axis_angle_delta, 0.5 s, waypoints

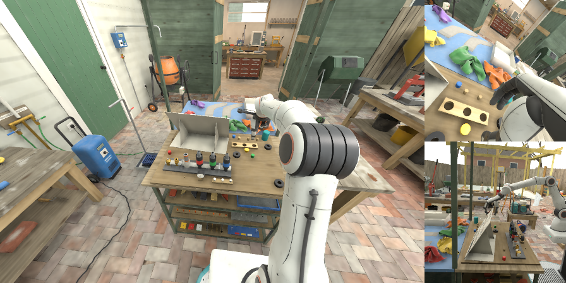R 781 -16 175, 1 -1 -100, 97 -23 1, 62, tips 21 25 177, 34 108 178, 9 108 178, -14 57 94, -31 56 85. Base. Head 6 40. Camera 27 166 712, 76 9 -64, 11 -99 0

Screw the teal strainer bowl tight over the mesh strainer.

position: 15.0 -12.6 -5.3; rotation: 0.08 -0.08 -0.99 5.1; gripper: 6.1; thumb: 0.0 0.0 0.0; index: 0.0 0.0 0.0; ring: 0.0 0.0 0.0; little: 0.0 0.0 0.0
base: 0.0 0.0 0.0
